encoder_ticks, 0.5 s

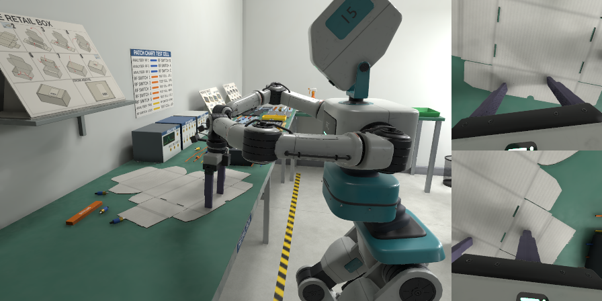R joints 109 35 -113 89 -75 78 -120, 513 -194 15, 1 -1 -100, -18 -98 0, 0. L joints 95 13 -93 79 -88 87 -125, 511 22 16, 6 -1 -100, -19 -98 0, 110. Torso joints 227. Base. Camera 351 1033 461, 11 -96 -26, -99 -12 -1
3285,2444,758,3059,1194,2938,683,0,3125,2196,995,2948,1046,3041,629,110,227,0,0,2048

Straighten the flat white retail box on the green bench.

3274,2430,764,3059,1200,2935,661,0,3116,2212,995,2963,1071,3059,669,110,226,0,0,2048
